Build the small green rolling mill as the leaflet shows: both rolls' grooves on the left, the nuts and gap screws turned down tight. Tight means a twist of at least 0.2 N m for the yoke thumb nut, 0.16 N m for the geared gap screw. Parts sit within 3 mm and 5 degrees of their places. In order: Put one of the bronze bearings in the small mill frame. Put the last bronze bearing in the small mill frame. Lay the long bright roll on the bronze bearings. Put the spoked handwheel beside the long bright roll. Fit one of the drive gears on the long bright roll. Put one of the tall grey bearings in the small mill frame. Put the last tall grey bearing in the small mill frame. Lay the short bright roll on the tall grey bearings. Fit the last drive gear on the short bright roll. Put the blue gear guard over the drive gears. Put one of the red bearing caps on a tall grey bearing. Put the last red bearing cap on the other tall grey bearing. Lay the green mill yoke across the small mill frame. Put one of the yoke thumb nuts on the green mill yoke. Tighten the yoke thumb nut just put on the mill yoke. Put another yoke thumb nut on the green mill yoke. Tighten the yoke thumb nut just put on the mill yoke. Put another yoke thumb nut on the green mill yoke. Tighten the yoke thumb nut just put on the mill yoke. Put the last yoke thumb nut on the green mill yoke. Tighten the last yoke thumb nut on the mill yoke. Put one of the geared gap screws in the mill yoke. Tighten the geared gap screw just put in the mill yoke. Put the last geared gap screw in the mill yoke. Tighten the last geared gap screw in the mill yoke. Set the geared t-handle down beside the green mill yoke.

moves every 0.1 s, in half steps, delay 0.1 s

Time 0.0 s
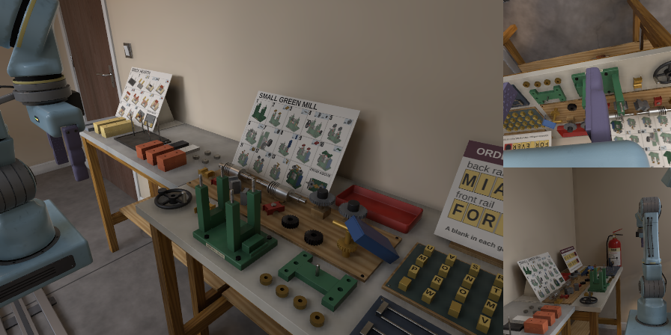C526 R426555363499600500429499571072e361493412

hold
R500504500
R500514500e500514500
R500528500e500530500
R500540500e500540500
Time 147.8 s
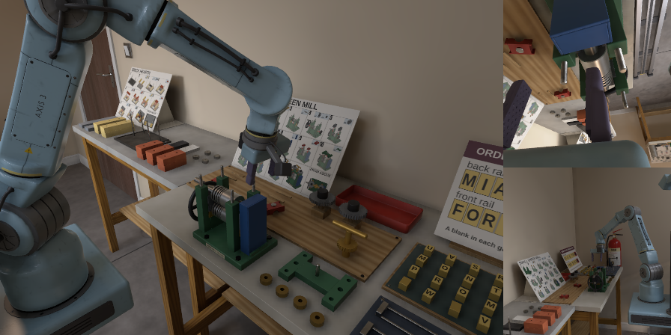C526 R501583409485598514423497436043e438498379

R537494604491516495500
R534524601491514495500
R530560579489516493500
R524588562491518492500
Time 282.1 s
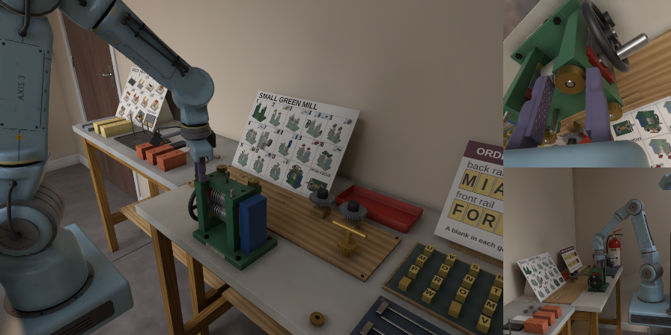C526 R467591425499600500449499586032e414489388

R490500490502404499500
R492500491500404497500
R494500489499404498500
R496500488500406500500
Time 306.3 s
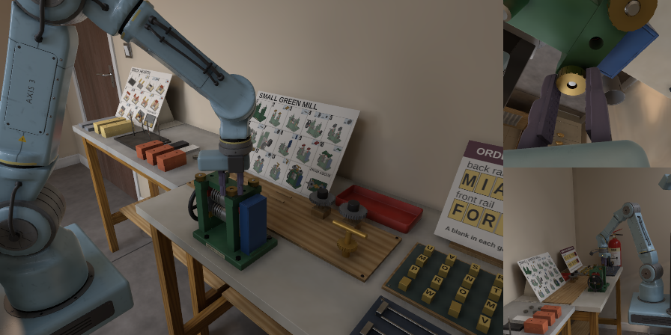C526 R491592401500600500598500482025e426493389

R491500495501608502500
R489500496503606503500
R490500498503604503500
R489500499500604503500
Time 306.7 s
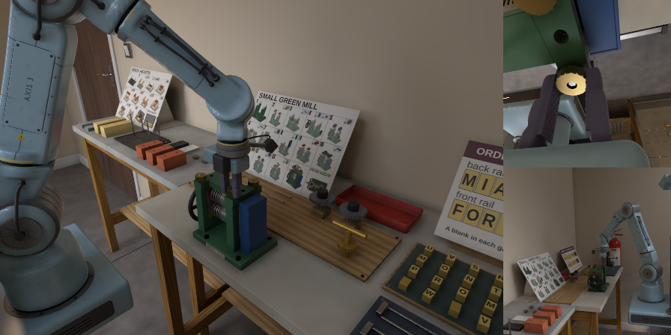C526 R490592400499600500554500416025e424492391

R492498499501586502510
R495496497501546502507
R500496497500498500500
R507498499500444500500
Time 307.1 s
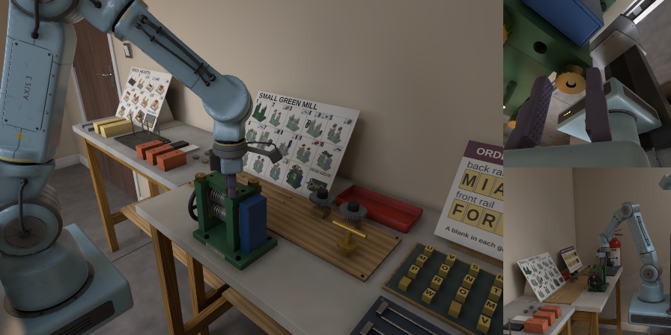C526 R489591399499600500521500402032e423492392

R512500503500410500500
R513500507502398499500
R512498511502392499500e512502483
R507500512502394499500
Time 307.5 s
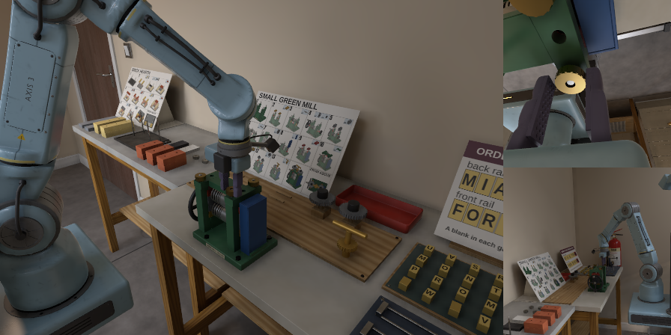C526 R491591400499600500582501443032e425493390

R506500513500394500500
R503500516500392500500
R500500516502392499500
R496500514502394499500
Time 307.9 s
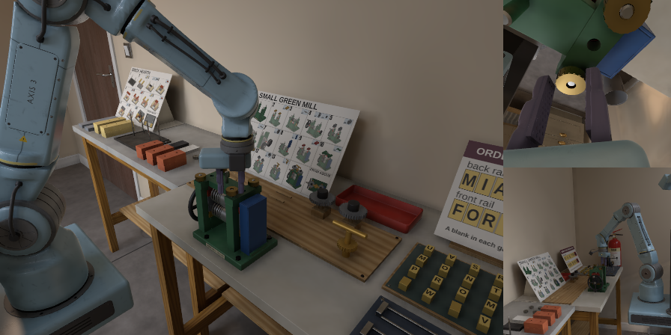C526 R492591403499600501598501521032e427493388

R493500513499394498500
R492500512499392498500
R489500509500392500500
R488500507500394500500
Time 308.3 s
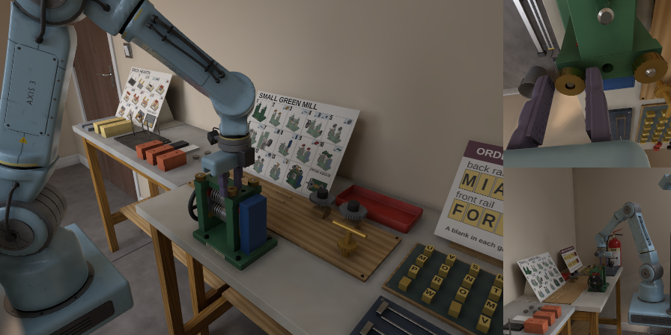C526 R490591406499600500551501586032e426493386

R485500504502394499500
R486500501502394499500e495496481
R486500498500396500500e495498481
R486500496500398500500e493498485
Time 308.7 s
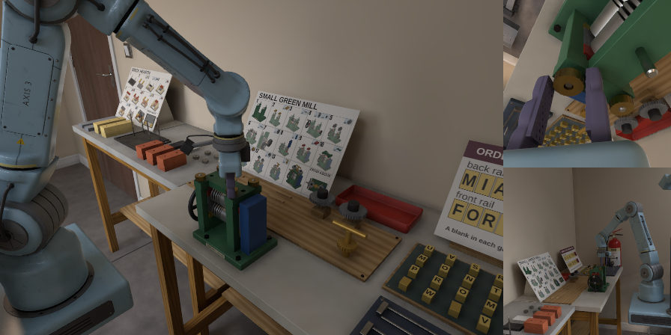C526 R487591406498600500473499596032e425492383

R488500494500398500500
R490500490502398499500
R491500489502400499500
R493498488500404500500
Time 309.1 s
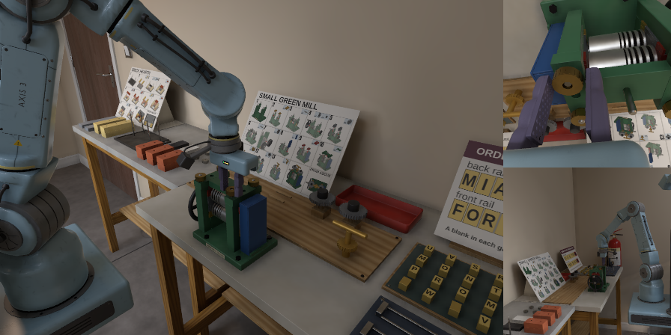C526 R485591405499600500413499550032e424491380

R496500488500404500500
R497502487502402499500
R499500486502402499500
R504498486500402500500
